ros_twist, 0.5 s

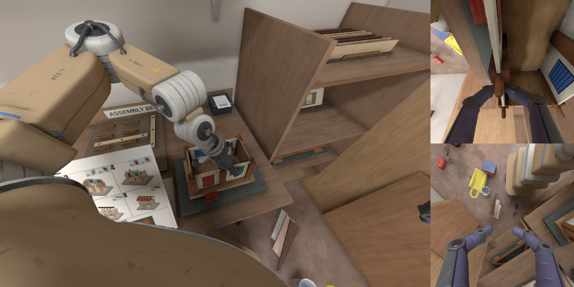R 293 -296 287, -1 0 -100, 1 100 0, 34, tips 0 -25 146, 0 25 147. L 340 71 132, 30 -40 -87, 77 64 -3, 0, tips 0 8 145, 0 -6 146. Base. Head 25 50. Camera 89 32 549, 58 27 -77, 42 -91 0

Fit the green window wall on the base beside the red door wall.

right_twist: {linear: {x: 0.000, y: 0.000, z: 0.000}, angular: {x: 0.00, y: 0.00, z: 0.00}}
right_gripper: {position: 0.034}
right_thumb: {thumb_x: 0.000, thumb_y: 0.000, thumb_z: 0.000}
right_index: {index_x: 0.000, index_y: 0.000, index_z: 0.000}
left_twist: {linear: {x: -0.001, y: -0.001, z: -0.005}, angular: {x: 0.00, y: 0.00, z: 0.00}}
left_gripper: {position: 0.000}
left_thumb: {thumb_x: 0.000, thumb_y: 0.037, thumb_z: 0.025}
left_index: {index_x: 0.000, index_y: -0.052, index_z: 0.043}
cmd_vel: {linear: {x: 0.000, y: 0.000}, angular: {z: 0.000}}
head: {pan: 0.00, tilt: 0.00}
